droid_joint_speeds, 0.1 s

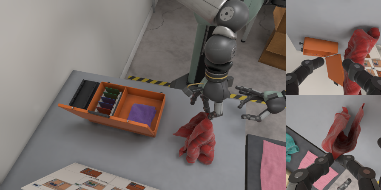R joints 122 3 -113 63 -71 27 -61, 679 3 309, 28 11 -95, -78 -55 -29, 0, tips 0 -6 146, 23 77 145, 0 7 148, -23 89 140. L joints 105 67 -123 114 -20 21 -18, 542 154 154, 25 -78 -57, 95 30 0, 29, tips 0 24 145, 23 -103 129, 0 -23 147, -23 -102 129. Torso joints 670. Base. Camera 1020 -73 896, -51 -23 -83, -29 95 -9

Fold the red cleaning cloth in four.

[0.21, 0.13, -0.06, 0.24, 0.08, 0.24, 0.66, 1.00, 0.000, 0.000, 0.000, 0.000, 0.000, 0.000, 0.000, 0.000, 0.000, 0.000, 0.000, 0.000, -0.07, 0.01, 0.01, -0.02, 0.10, 0.01, 0.03, 0.77, 0.000, 0.000, 0.000, 0.000, 0.000, 0.000, 0.000, 0.000, 0.000, 0.000, 0.000, 0.000, -0.002, 0.000, 0.000, 0.00]
